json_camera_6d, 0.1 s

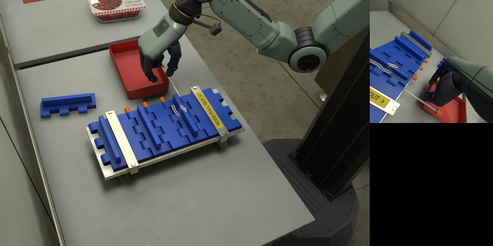R -63 -132 1002, 0 58 81, -90 35 -25, 12, tips 20 34 148, 21 78 150, 8 53 89, -13 48 79. Camera 822, 8 -61 -78
{"arm": {"position": [-0.063, -0.132, 1.002], "rotation": [0.432, 0.734, -0.524, -0.902, 0.351, -0.251], "gripper": 0.012, "thumb": [0.020, 0.034, 0.148], "index": [0.021, 0.078, 0.150], "middle": [0.008, 0.053, 0.089], "ring": [-0.013, 0.048, 0.079]}}

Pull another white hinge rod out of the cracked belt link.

{"arm": {"position": [-0.061, -0.102, 0.985], "rotation": [0.433, 0.732, -0.526, -0.899, 0.308, -0.310], "gripper": 0.013, "thumb": [0.020, 0.034, 0.148], "index": [0.021, 0.079, 0.150], "middle": [0.008, 0.052, 0.089], "ring": [-0.014, 0.049, 0.079]}}
